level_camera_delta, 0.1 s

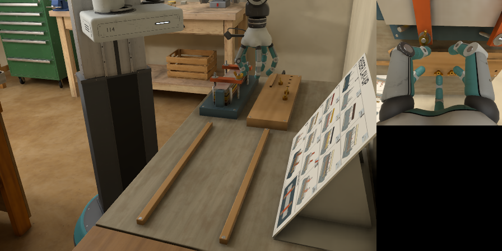R 213 395 1215, 0 100 0, 96 0 28, 68, tips 0 -41 146, 41 -13 146, 25 35 146, -25 35 146, -41 -13 146. Camera 491, -2 44 90, 100 5 0

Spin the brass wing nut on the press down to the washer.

R487500485500500500499t500500500i500500500m500501500r500500500l500500500
